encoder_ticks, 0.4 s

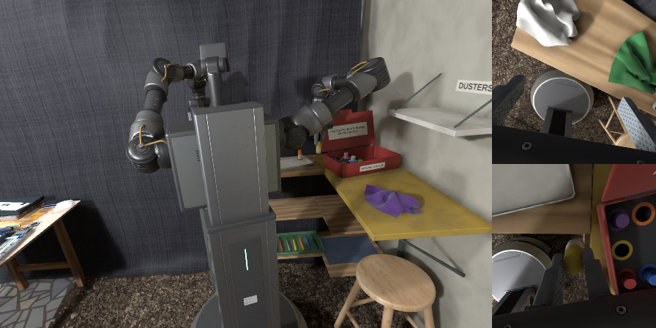R joints 14 119 -11 129 -68 19 129, 326 -529 161, 14 0 -99, -3 -100 -1, 21. L joints 134 -8 -123 64 -77 56 156, 553 24 295, 0 0 -100, 0 -100 0, 110. Torso joints 596. Base. Camera -802 112 548, 91 -20 -36, -25 -97 -8
2206,3400,1919,3510,1277,2267,3520,21,3578,1954,651,2778,1171,2685,3818,110,596,0,0,2048

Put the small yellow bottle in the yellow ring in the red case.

2362,3433,1673,3408,1292,2283,3311,13,3577,1954,651,2778,1171,2685,3818,110,596,0,0,2048
